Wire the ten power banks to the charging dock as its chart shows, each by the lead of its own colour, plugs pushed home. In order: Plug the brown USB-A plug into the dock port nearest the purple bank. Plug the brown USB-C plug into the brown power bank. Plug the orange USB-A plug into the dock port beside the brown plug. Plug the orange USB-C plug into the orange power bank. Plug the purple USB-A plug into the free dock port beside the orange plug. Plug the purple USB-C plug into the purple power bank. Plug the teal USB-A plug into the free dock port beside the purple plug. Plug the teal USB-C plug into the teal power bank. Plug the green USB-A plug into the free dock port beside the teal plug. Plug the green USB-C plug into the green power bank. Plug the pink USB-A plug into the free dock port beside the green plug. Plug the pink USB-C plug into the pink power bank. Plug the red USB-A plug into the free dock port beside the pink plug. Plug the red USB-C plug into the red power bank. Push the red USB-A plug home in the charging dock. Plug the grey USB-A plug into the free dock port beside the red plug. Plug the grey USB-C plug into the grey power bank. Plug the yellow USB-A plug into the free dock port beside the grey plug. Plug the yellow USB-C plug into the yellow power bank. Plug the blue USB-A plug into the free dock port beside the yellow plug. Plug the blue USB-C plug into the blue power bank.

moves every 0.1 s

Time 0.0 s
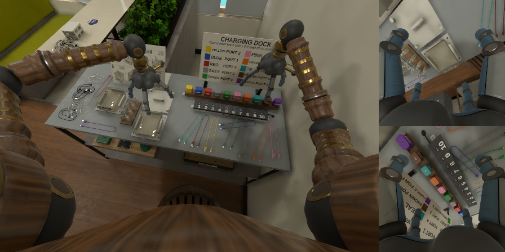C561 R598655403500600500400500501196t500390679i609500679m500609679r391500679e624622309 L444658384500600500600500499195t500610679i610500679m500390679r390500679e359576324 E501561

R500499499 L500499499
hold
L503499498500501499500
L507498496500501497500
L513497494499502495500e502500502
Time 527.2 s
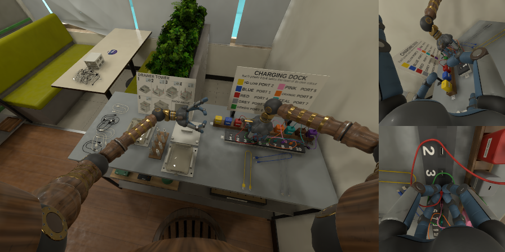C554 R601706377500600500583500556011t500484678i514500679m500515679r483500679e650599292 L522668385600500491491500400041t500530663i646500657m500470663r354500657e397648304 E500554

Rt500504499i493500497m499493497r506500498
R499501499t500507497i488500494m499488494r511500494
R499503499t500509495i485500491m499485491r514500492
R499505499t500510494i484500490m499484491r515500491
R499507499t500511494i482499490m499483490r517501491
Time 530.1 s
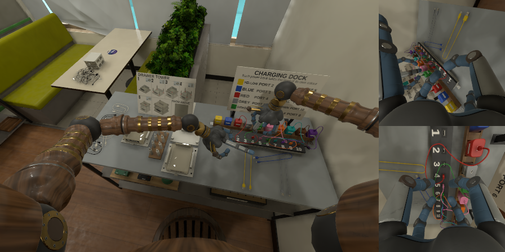C554 R601679375500600500583499556054t500463679i536501678m500536679r463500679e656582288 L551677341577563489457538418015t500519660i641500662m500484658r361500664e399619331 E500554

R492441488500497501500e507470495 L539491478513519515500t500503503e567500521
R489442491499495503500e504472498 L538490481512518515500r497500497e570499516
R484445494499490505500e502477500 L538490482512517514500m500499501e573497512
R479448498500486507500e500482503 L538490482511518514500e573485513
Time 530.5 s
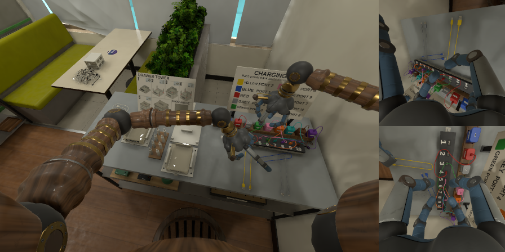C554 R597653371498600501579501561056t500462679i537501679m500538679r462500679e659569285 L568674333556581484428539442024t500522663i645500659m500479662r356500659e428618339 E500554

R475449500501483508500e498485506 L538490483511518514500i502500498e575469515
R473447502501482508500e497487509 L539487484511518513500e577460511
R473447502502481508500e495489510 L539487485511518514500e579458503
R472447502502481509500e495491510 L539487486510517514500e580460494
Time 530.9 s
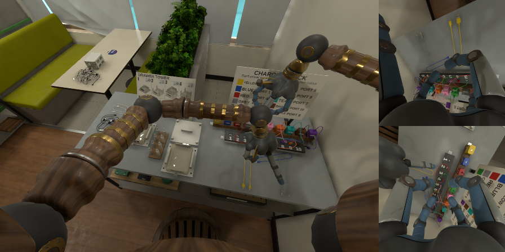C554 R585628371485599501557508582056t500462679i537501679m500538679r462500679e658562287 L586670325530594486407526475024t500522663i644500659m500478663r354500658e461603343 E500554

R472447501503481509500e494492511 L539487486510517513500e580463485
R471445502504481510500e494492513 L539486486510517513500e579466476
R470443502505480510500e492493515 L538486486510517513500e576468468
R468441502506479510500e491494517 L530489488508514511500i503500497e560475468
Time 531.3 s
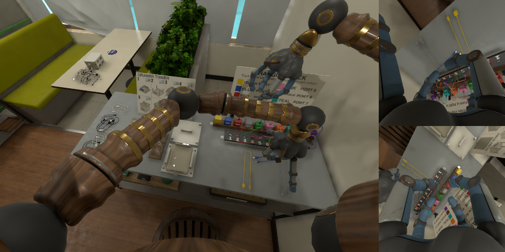C554 R574607372473596501534509594056t500462679i537501679m500538679r462500679e655557291 L601665320510599493400510500024t500522663i644500660m500478663r354500658e494587334 E500554

R467440503507479510500e489495520 L520492492506509507500
R467439504508479510500e488496521 L509495497504504503500
R466440504508480511500e487495521
R466440503509480511500e486494521
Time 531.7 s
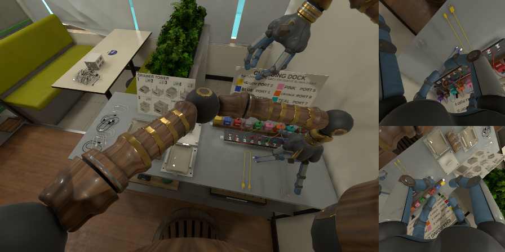C554 R558578374458591501499499600056t500462679i537501679m500538679r462500679e650554300 L608663318499600500401499512024t500522663i644500660m500478663r354500658e504583327 E500554

R467439503510480510500e484494523
R469439502511481510500e483494523
R469440501512481511500e481494524
R468440502512482511500e479491524
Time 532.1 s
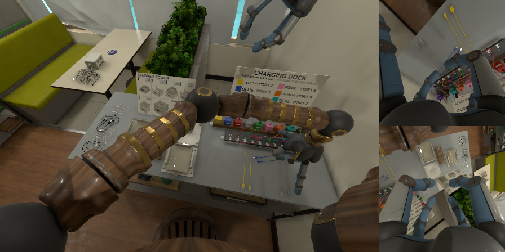C554 R545552375445584501472480594056t500462679i537501679m500538679r462500679e643549310 L609662318500600500401500512024t500522663i644500660m500478663r354500658e505583327 E500554

R467439503513482511500e477488524
R468440503514483511500
R469443502514484510500
R475456501511488508500
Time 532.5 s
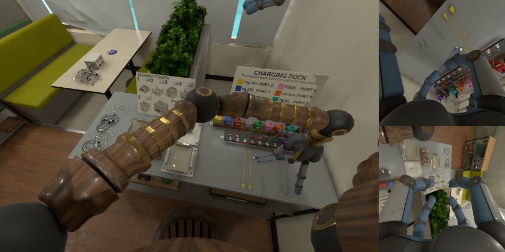C554 R532526376433575501453458578056t500462679i537501679m500538679r462500679e632542320 L608662318500600500401500512024t500522663i644500660m500478663r354500658e505582327 E500554

R482470500507492506500e486495512
R491483500504496504500e493497506
R497493499
hold
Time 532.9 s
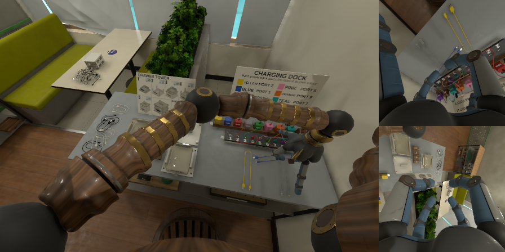C554 R528518377429571500450450571056t500462679i537501679m500538679r462500679e629540323 L609662318500600500401500512024t500522663i644500660m500478663r354500658e505583327 E500554

hold
hold
hold
R497499499 L498499499
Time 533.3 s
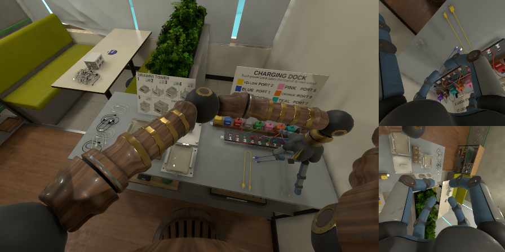C554 R527518377429571501451450571056t500462679i537501679m500538679r462500679e629540323 L609662318500600500401500512024t500522663i644500660m500478663r354500658e505583327 E500554

R497500498
R497500498
hold
L498499499
hold
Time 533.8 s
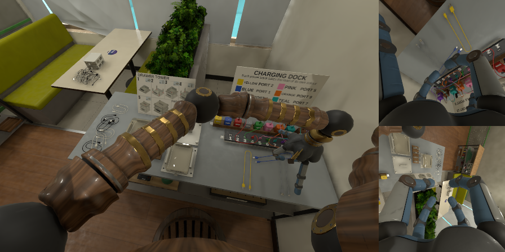C554 R527518377429570501451450571056t500462679i537501679m500538679r462500679e628540323 L608662318500600500401500512024t500522663i644500660m500478663r354500658e504583327 E500554

B500500496
B500500484
B499500467
B499500453
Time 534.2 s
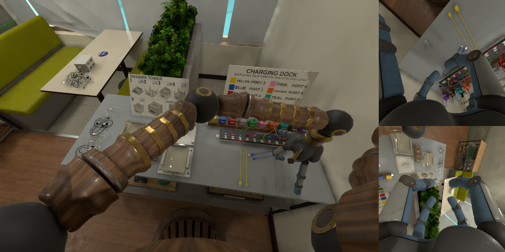C554 R527518377429571500450450571056t500462679i537501679m500538679r462500679e628540325 L609662318500600500401500512024t500522663i644500660m500478663r354500658e504583326 E500554

B499500449
B500500456
B500500472
hold
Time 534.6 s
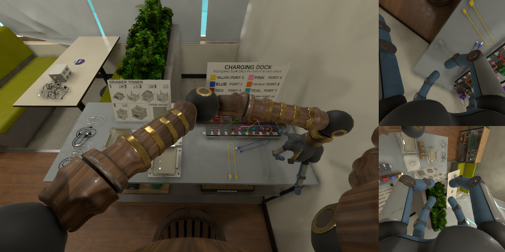C554 R527518377429570501451449571056t500462679i537501679m500538679r462500679e627540324 L608663318499600500401499512024t500522663i644500660m500478663r354500658e503583328 E500554

hold
hold
hold
hold
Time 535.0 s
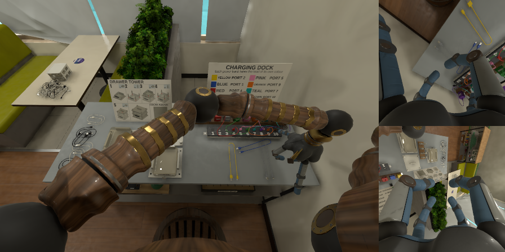C554 R527518377429571500451450571056t500462679i537501679m500538679r462500679e629540323 L609662318500600500401500512024t500522663i644500660m500478663r354500658e505583327 E500554

hold
hold
hold
hold
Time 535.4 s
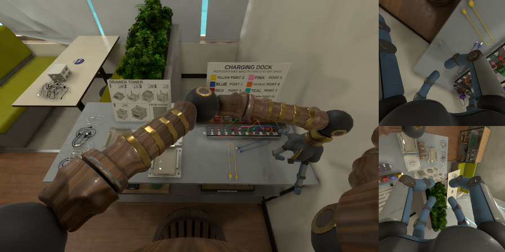C554 R527518377429570501451450571056t500462679i537501679m500538679r462500679e628540323 L608663318500600500401500512024t500522663i644500660m500478663r354500658e504583327 E500554

hold
L499507498
R500499497 L500517497
L500531497
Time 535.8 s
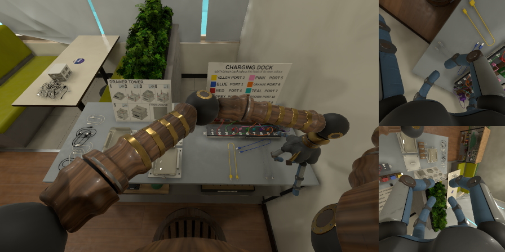C554 R527518377429571501451450571056t500462679i537501679m500538679r462500679e629540323 L609668318500600500401500512024t500522663i644500660m500478663r354500658e505585326 E500554

L499541497
L499547497e504522489
L498548497500501499500e505522488
L498548497e505524486
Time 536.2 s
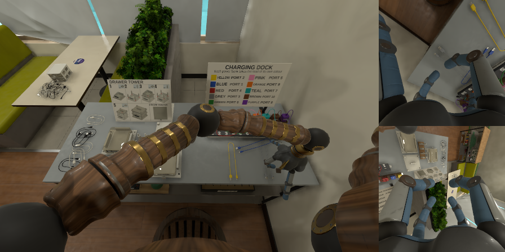C554 R527518377429570500451450571056t500462679i537501679m500538679r462500679e629540323 L608689317500600499401500513024t500522663i644500660m500478663r354500658e506595322 E500554

L499544497e507523484
L499534498
L499522497
L499510498
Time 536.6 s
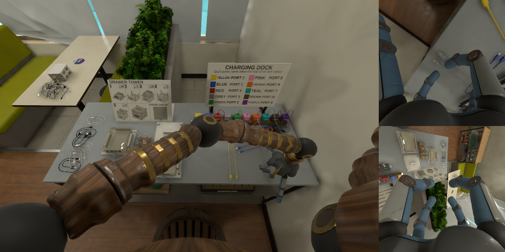C554 R527518377429570501451450571056t500462679i537501679m500538679r462500679e629540323 L609703316500600499401500513024t500522663i644500660m500478663r354500658e508602317 E500554

hold
hold
hold
hold
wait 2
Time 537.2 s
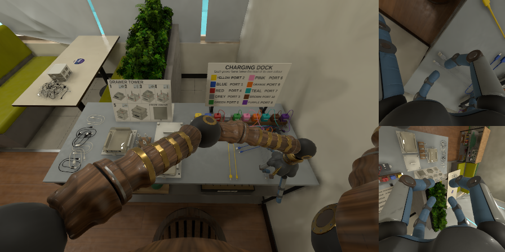C554 R527518377429570501451450571056t500462679i537501679m500538679r462500679e629540323 L609703317500600500401500513024t500522663i644500660m500478663r354500658e508603317 E500554

hold
hold
L499498498
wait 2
L499499499
hold
L499500499
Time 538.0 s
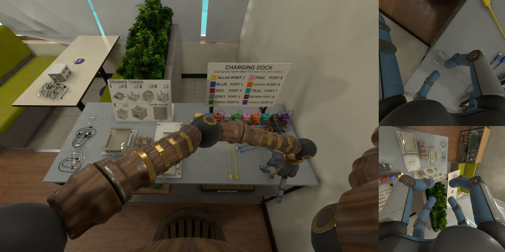C554 R527518377429570501451450571056t500462679i537501679m500538679r462500679e629540323 L609703316500600500401500513024t500522663i644500660m500478663r354500658e508603317 E500554

L498505498
L498512497
L498520496
L498525495
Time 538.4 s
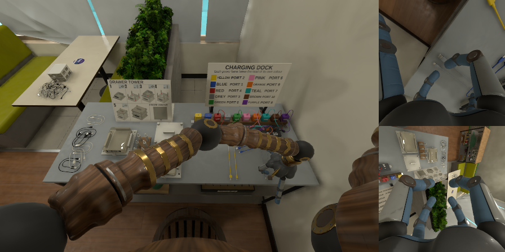C554 R527518377429571501451450571056t500462679i537501679m500538679r462500679e629540323 L609707316500600500401500513024t500522663i644500660m500478663r354500658e509606314 E500554

L498526495501499500500
L498522497e508508487
L498516498
L499510499
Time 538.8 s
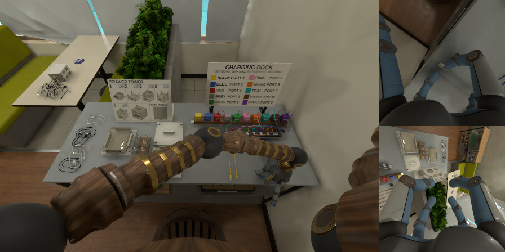C554 R527518377429570501451450571056t500462679i537501679m500538679r462500679e628540323 L608718315500600500401500513024t500522663i644500660m500478663r354500658e511610310 E500554

L498507499
L499504499
hold
hold
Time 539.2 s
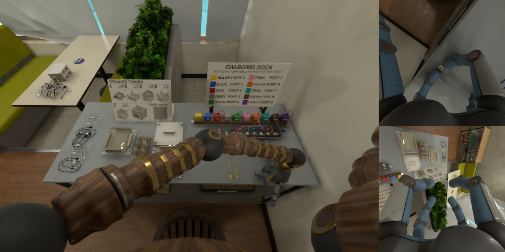C554 R527518377429571501451450571056t500462679i537501679m500538679r462500679e629540323 L609720315500600500401500513023t500522663i644500660m501479662r354500658e512611308 E500554

Lm499499501
hold
Lm499498502
hold
Lt500497500i502500498m499501502
L498500499t500495500m499504501
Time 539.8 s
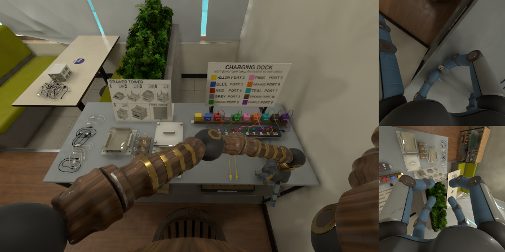C554 R527518377429570501451450571056t500462679i537501679m500538679r462500679e629540323 L609720315500600500401500513021t500520663i643500660m501480662r354500658e511611309 E500554

Lt500495500
Lt500495500i503500497m499505500
Lt500495500m499505500
Lt500495500
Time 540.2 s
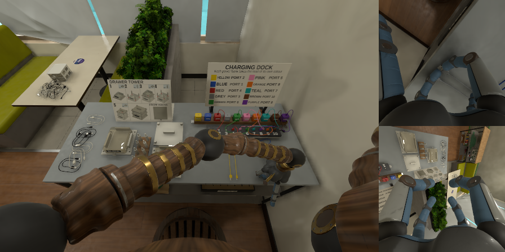C554 R527518377429570501451450571056t500462679i537501679m500538679r462500679e629540323 L609720315500600500401500513010t500514663i642500661m501485663r354500658e511611309 E500554

Lt500499499m499502499
Lt500496496i501500499m499507495r505500504
Lt500493493i497500502m500512490r507500506
Li493500505m500513490r508500506
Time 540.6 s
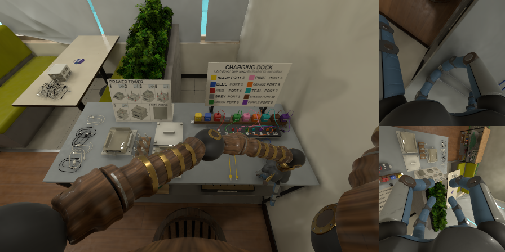C554 R527518377429570501451450571056t500462679i537501679m500538679r462500679e629540323 L609720315500600500401500513009t500514662i638500665m501485662r359500662e511611309 E500554

Lt500491494i493500505m500514490r508500506
Lt500492494i496500503m499512491r508500506
Lt500491494i499500501m499514490r508500506
Lr508500506
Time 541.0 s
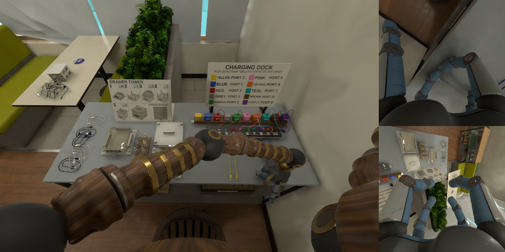C554 R527518377429570501451450571056t500462679i537501679m500538679r462500679e629540323 L609720315500600501401500512009t500514663i629500671m501485663r362500664e511611309 E500554

Li501500499
Lr508500505
hold
L498499498t500491493i497500502r508500505
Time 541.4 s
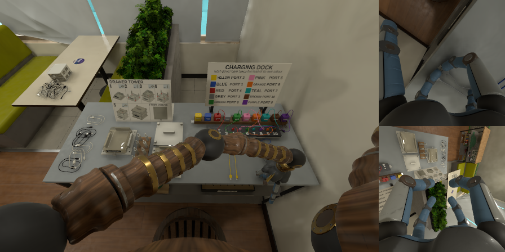C554 R527518377429570501451450571056t500462679i537501679m500538679r462500679e629540323 L609720315500600501401500512009t500513663i629500671m501485663r364500665e511611309 E500554

L498497498i495500503r508500505
L499494498
L499492498i498500501r508500505
L499491498t500494496i498500501m499510493r508500505
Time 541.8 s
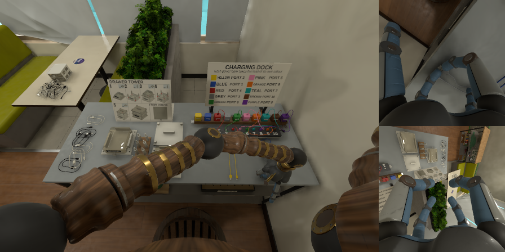C554 R527518377429570501451450571056t500462679i537501679m500538679r462500679e629540323 L609718315500600501401500513009t500513663i624500674m501485663r372500670e511610310 E500554

L498490499t500496497i498500501m499507495r508500505
L498491500r509500505
L499493499i498500501r509500504
Lr507500503
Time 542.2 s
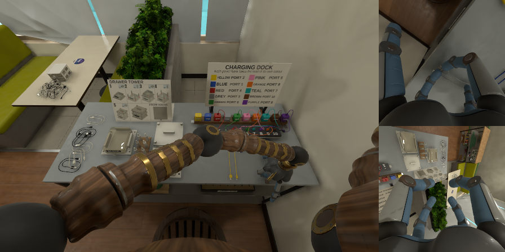C554 R527518377429570501451450571056t500462679i537501679m500538679r462500679e629540323 L609715315500600500401500512009t500513663i622500675m500485663r382500676e510609311 E500554

hold
hold
L498494499
L498488499
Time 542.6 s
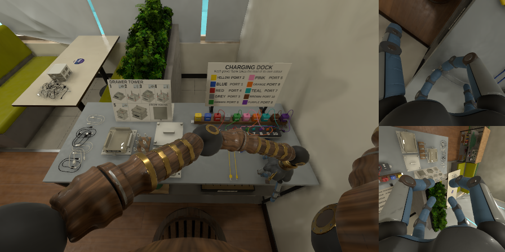C554 R527518377429570501451450571056t500462679i537501679m500538679r462500679e628540323 L608714315500600500401500513009t500513663i622500675m500485663r384500677e510608312 E500554

L499478499
L499469499e499485510
L499459500i498500500m500508495e498479513
L499453499t500495496m500509494e498477513
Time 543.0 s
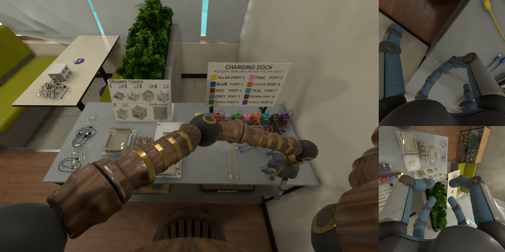C554 R527518377429570501451450571056t500462679i537501679m500538679r462500679e629540323 L609699315501600501401500512009t500513663i620500675m500485663r384500677e508602317 E500554

L499448499t500494495i498500501m500510493e498476513
L499445499t500493495i496500502m500512492e498474512
L499443499499500501500t500492494m500513491e499473510
L499443499t500491493m500514489e500473508
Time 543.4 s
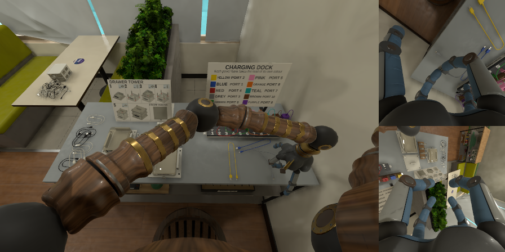C554 R527518377429570501451450571056t500462679i537501679m500538679r462500679e629540323 L609675315501600500401501513009t500513663i617500677m500485663r384500677e505591324 E500554

L498444499499500500500e500474508
L496444500500500499500e495474510
L490444503500500495500e483477518
L482444507500500490500e467482527
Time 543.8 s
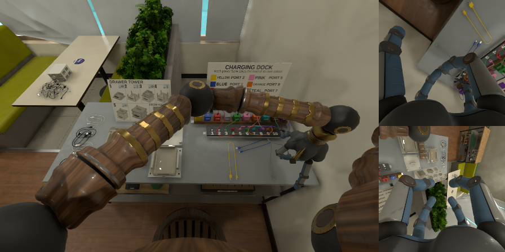C554 R527518377429570501451450571056t500462679i537501679m500538679r462500679e628540323 L606651316507600501401506512009t500513663i616500677m500485663r384500677e500580331 E500554

L475444511499500486500e451485533
L471445514499500483500e442489533
L469444515499501482500e438495529
L468443514499501481500e437497524
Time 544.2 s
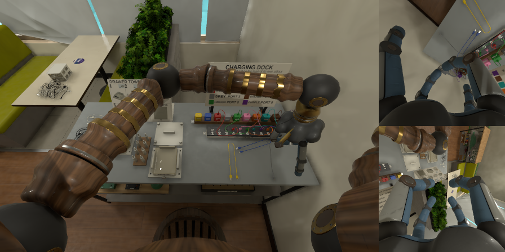C554 R527518377429570501451450571056t500462679i537501679m500538679r462500679e629540323 L595627322532595501406532513009t500513663i616500677m500485663r384500677e476574345 E500554

L467444515500502482500e437500519
L466447516501504483500e439501514
L461454519504509487500e438499511
L455460523507513491500e440497507
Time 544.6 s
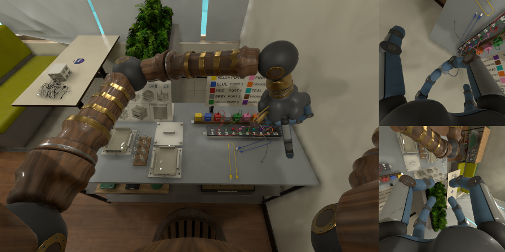C554 R528517377429570501451450571056t500462679i537501679m500538679r462500679e629540323 L580605330552585501417551524009t500513663i616500677m500485663r384500677e448572352 E500554

L450464526510517494500e442497503
L448467527512519496500e442497500
L448469526513520497500e445498497
L448469526513520497500e447499494
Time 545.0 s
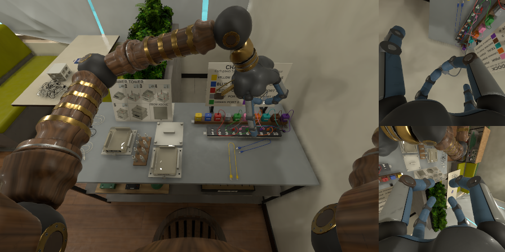C554 R528518377429570501451450571056t500462679i537501679m500538679r462500679e630541322 L558591342558581500432549555009t500513663i616500677m500485663r384500677e424571352 E500554

L448469527513519496500e448499491
L448469527514519496500e451503489
L447468527514519497500
L447469527514518497500
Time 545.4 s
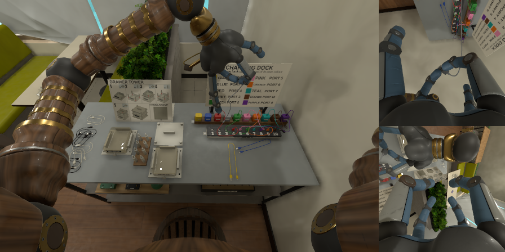C554 R528518377429570501451450571056t500462679i537501679m500538679r462500679e630541322 L536578354563578500454537580009t500513663i616500677m500485663r384500677e402571348 E500554

L448469528515518497500
L448469528515518496500e466504486
L447469527515518496500
L447469527516517497500
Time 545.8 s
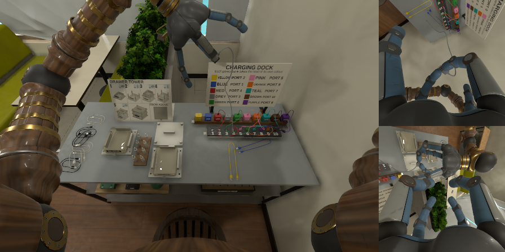C554 R528518377429570501451450571056t500462679i537501679m500538679r462500679e630541322 L514564366567574500480519596009t500513663i616500677m501485663r384500677e387573341 E500554

L449470525516517497500m498515489
R498500498 L453472523514516497500e483499491
R493506498 L465478518510511498500e489499494
R487513498 L477485512507507498500e495500497
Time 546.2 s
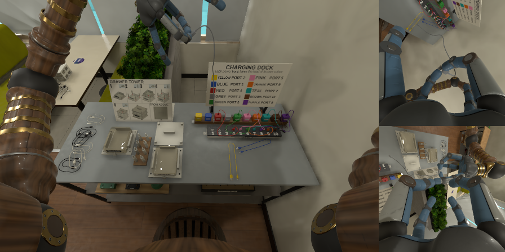C554 R526520377429571501451450571056t500462679i537501679m500538679r462500679e630541323 L497554375570571500500500600009t500513663i616500677m500485663r384500677e380573338 E500554

R479521498 L489494505504504499500
R472528498500499500500 L497498501
R468532498 Lt500493494i499500500m500513490
R470530497e491515510 Lt500495497m500509494r501500501
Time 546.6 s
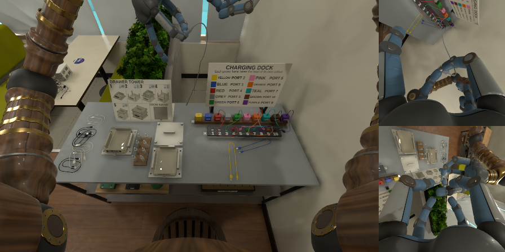C554 R514533376429571500450450571056t500462679i537501679m500538679r462500679e628548326 L495553377571571500502498600009t500513663i615500677m500485663r384500677e379573337 E500554

R477523497e493509507 Lt500496497m499507495
R485514497 Lm499507495
R493506497
R499501498 Lm500507495
